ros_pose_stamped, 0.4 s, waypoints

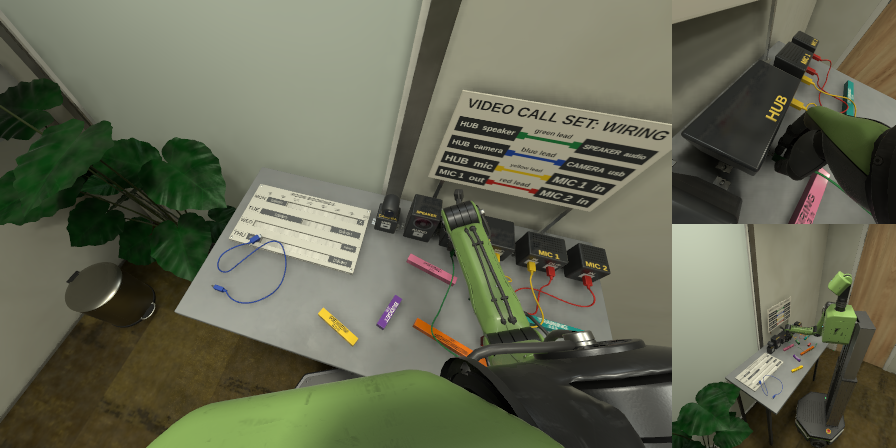R 442 -404 37, 28 14 -95, -42 -87 -25, 6, tips 15 37 124, 23 57 125, 6 57 125, -10 43 56. Base. Head -9 57. Camera 118 -11 761, 53 -8 -84, -15 -99 0
pose: {position: {x: 0.4421, y: -0.4040, z: 0.0372}, orientation: {x: -0.960, y: 0.231, z: -0.120, w: 0.102}}
gripper: {position: 0.0056}
thumb: {thumb_x: 0.0145, thumb_y: 0.0365, thumb_z: 0.1243}
index: {index_x: 0.0235, index_y: 0.0571, index_z: 0.1252}
middle: {middle_x: 0.0056, middle_y: 0.0572, middle_z: 0.1251}
ring: {ring_x: -0.0099, ring_y: 0.0434, ring_z: 0.0559}
base: {forward: 0.0000, left: 0.0000, turn_left: 0.000}
head: {pan: -0.150, tilt: 1.000}

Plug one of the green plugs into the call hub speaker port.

pose: {position: {x: 0.4458, y: -0.4066, z: 0.0352}, orientation: {x: -0.960, y: 0.234, z: -0.115, w: 0.098}}
gripper: {position: 0.0000}
thumb: {thumb_x: 0.0176, thumb_y: 0.0566, thumb_z: 0.1171}
index: {index_x: 0.0216, index_y: 0.0466, index_z: 0.1211}
middle: {middle_x: 0.0053, middle_y: 0.0469, middle_z: 0.1201}
ring: {ring_x: -0.0099, ring_y: 0.0435, ring_z: 0.0559}
base: {forward: 0.0001, left: 0.0000, turn_left: -0.001}
head: {pan: -0.148, tilt: 1.000}
